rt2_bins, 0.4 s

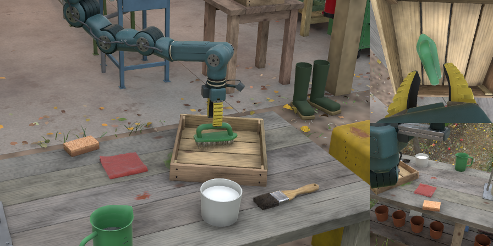R -325 485 107, 0 0 -100, 21 98 0, 57. Base. Camera 496 2033 983, -37 -81 -45, -91 41 2

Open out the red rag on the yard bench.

0 189 134 143 129 128 139 99 128 128 128
